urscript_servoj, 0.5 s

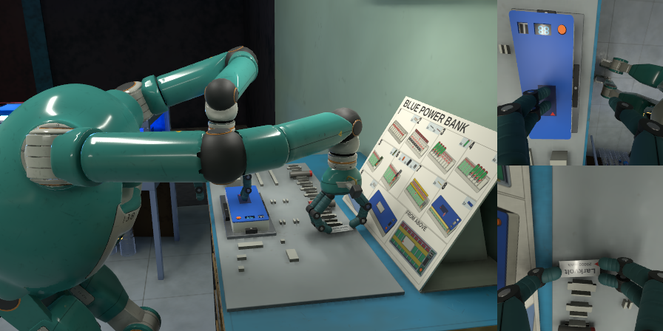R joints 115 42 -76 63 94 -91 -154, 635 -103 13, 0 0 -100, -94 -34 0, 48, tips 0 -33 132, 12 31 131, -12 31 131. L joints 132 41 -82 113 -72 82 -70, 368 -27 65, -3 0 -100, -98 -20 3, 86, tips 0 52 146, 12 -52 147, -12 -52 148. Torso joints 373. Base. Camera 512 -1047 481, -7 94 -32, 100 7 -2
servoj([2.0136, 0.7272, -1.3289, 1.0923, 1.6336, -1.5797, -2.6810]) # right
rq_move(159) # right
set_thumb([0.000, -0.033, 0.132]) # right
set_index([0.012, 0.031, 0.131]) # right
set_middle([-0.012, 0.031, 0.131]) # right
servoj([2.3058, 0.7208, -1.4290, 1.9741, -1.2484, 1.4271, -1.2186]) # left
rq_move(80) # left
set_thumb([0.000, 0.052, 0.146]) # left
set_index([0.012, -0.052, 0.147]) # left
set_middle([-0.012, -0.052, 0.148]) # left
set_torso([0.373])
set_base([0.000, 0.000, 0.0000])

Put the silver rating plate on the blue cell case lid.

servoj([2.0718, 0.8339, -1.3151, 1.5163, 1.6934, -1.5933, -1.6385]) # right
rq_move(189) # right
set_thumb([0.000, -0.030, 0.131]) # right
set_index([0.012, 0.029, 0.131]) # right
set_middle([-0.012, 0.028, 0.130]) # right
servoj([2.2806, 1.1471, -1.3700, 2.2416, -1.1694, 1.4932, -1.3585]) # left
set_thumb([0.000, 0.053, 0.146]) # left
set_index([0.012, -0.051, 0.146]) # left
set_middle([-0.012, -0.051, 0.147]) # left
set_base([0.000, 0.000, 0.0003])
